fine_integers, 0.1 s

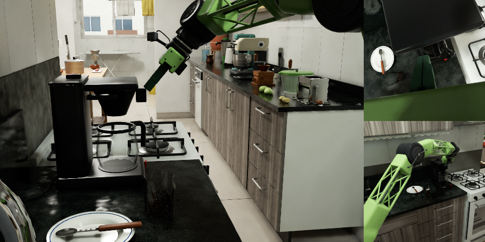R 1100 -143 263, 45 46 -77, 71 -70 0, 0. Base. Camera 323 553 428, 66 -72 -24, -74 -68 0
109995,-14337,26278,-25177,-10546,-9116,0,0,0,0

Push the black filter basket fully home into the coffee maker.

106591,-15857,28245,-25178,-10549,-9119,4000,0,8,6
